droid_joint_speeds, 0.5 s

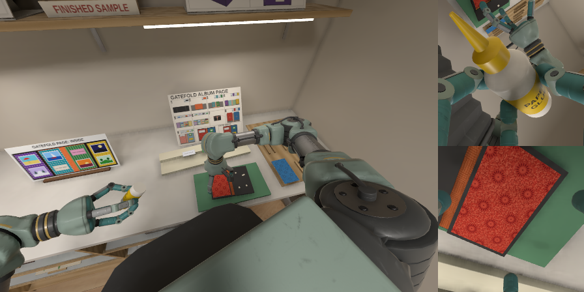R joints 59 43 -83 118 98 -107 37, 395 -187 74, 0 -1 -100, 33 95 0, 124, tips 0 -70 147, 61 35 146, -61 35 146. L joints 12 37 -6 126 128 -91 -114, 359 107 256, 4 -94 -34, 99 0 12, 35, tips 0 34 146, 18 -11 144, -17 -13 144. Torso joints 492. Base. Head -29 49. Camera 94 -37 685, 58 -32 -75, -48 -88 0

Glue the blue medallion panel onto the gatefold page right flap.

[0.07, 0.01, -0.01, 0.04, 0.08, -0.03, 0.05, 0.13, 0.000, 0.000, 0.000, 0.000, 0.000, 0.000, 0.000, 0.000, 0.000, 0.00, 0.00, 0.00, 0.00, 0.00, 0.00, 0.00, 0.86, 0.000, 0.000, 0.000, 0.000, 0.000, 0.000, 0.000, 0.000, 0.000, 0.000, 0.000, 0.000, 0.000, 0.00, 0.00]
